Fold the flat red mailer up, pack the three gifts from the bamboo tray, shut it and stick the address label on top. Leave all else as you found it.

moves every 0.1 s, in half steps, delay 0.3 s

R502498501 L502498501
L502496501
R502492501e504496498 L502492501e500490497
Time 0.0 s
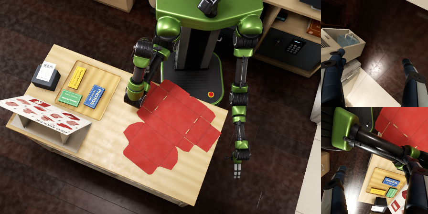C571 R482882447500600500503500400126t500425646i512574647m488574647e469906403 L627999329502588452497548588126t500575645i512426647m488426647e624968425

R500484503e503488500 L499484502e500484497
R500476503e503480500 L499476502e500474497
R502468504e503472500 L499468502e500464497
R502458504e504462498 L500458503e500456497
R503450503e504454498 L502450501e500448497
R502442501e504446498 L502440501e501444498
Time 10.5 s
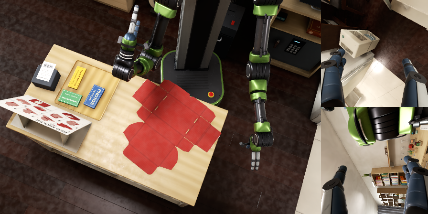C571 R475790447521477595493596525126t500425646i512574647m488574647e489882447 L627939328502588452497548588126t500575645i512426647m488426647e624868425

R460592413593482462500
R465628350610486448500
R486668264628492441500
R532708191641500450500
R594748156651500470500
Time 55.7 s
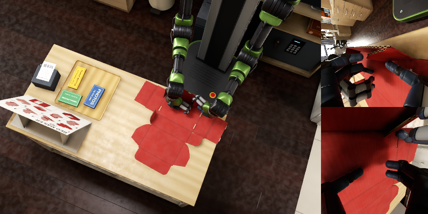C571 R535941394547583470573444461045t500469629i512530630m488530630e532884490 L553934404443560557542580457045t500531629i512470630m488470630e620891454

L559494440497466500500
L579502428491474498500
L580506405483484496500
L560506379474494494500
Rt500481505 L524508360471500494500
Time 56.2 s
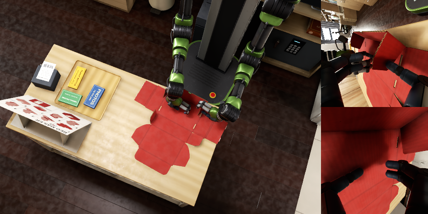C571 R535941394547583470573444461045t500469629i512530630m488530630e532884490 L557929394429553546544585471045t500532629i512470630m488470630e623891453

L488512351475502495500
L458518352480500496500
L440522355484500497500
Rt500480505 L438530383
L451538427
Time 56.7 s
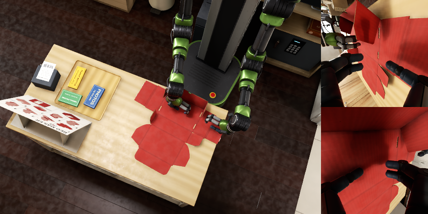C571 R535941394547583470573444461045t500469629i512530630m488530630e532884490 L568930370427560533548579462045t500532629i512470630m488470630e623887441

L468540469496498499500
hold
hold
L497506500
hold
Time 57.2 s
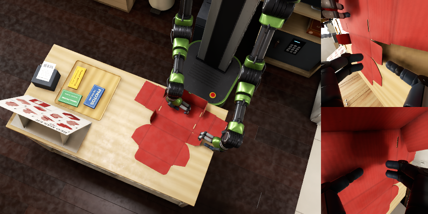C571 R535941394547583470573444461045t500469629i512530630m488530630e532884490 L559936349428563529549576457045t500532629i512470630m488470630e616877422

hold
hold
L488502508
L479504516
L468506523
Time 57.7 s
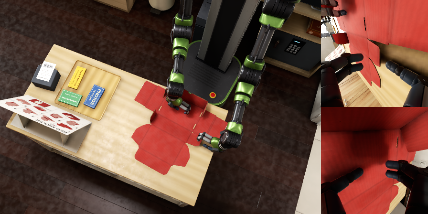C571 R535941394547583470573444461045t500468630i512530630m488530630e532884490 L558938349427563528549576457045t500532629i512470630m488470630e615877423

L463502524
L464484522
L466466519
L466450519
L462446521
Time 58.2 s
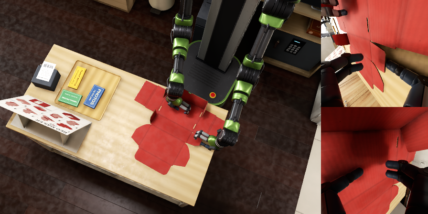C571 R535941394547583470573444461045t500468630i512530630m488530630e532884490 L554939352427563528549576457045t500532629i512470630m488470630e614878425

L457450524
L449456528t500499500
L443468531
L439478533
L441496534
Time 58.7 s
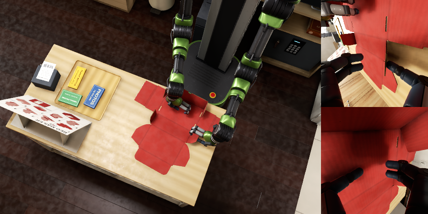C571 R535941394547583470573444461045t500468630i512530630m488530630e532884490 L548931356428563527549575457046t500532629i512470630m488470630e612879428

L442510533
L449526528
L457536524t500498500
L468542518
L480544512t500499500
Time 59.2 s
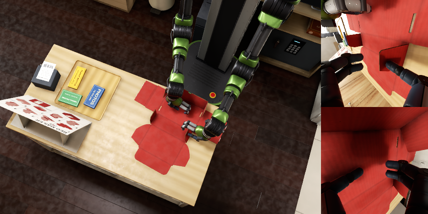C571 R535941394547583470573444461045t500468630i512530630m488530630e532884490 L536928362428563528549575457045t500532630i512470630m488470630e608880430

L493540505
L503534500t500501500
L505524497
L505510497t500502500
L504486498
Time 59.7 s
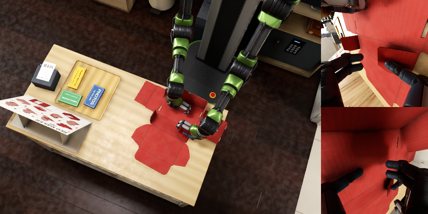C571 R535941394547583470573444461045t500468630i512530630m488530630e532884490 L531936365428563528549576457043t500530629i512470630m488470630e606879431

L505464497t500502501
L520448488t500502501
L538444479
L558456467
L567472456
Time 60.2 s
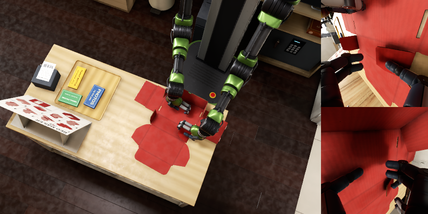C571 R535941394547583470573444461045t500468630i512530630m488530630e532884490 L532935364427563528549576457045t500531629i512470630m488470630e606880431

L540484429496502507500
Rt500481504 L497490412490502515500t500499499
L448502434491504521500
L422516472492502519500
L432524507
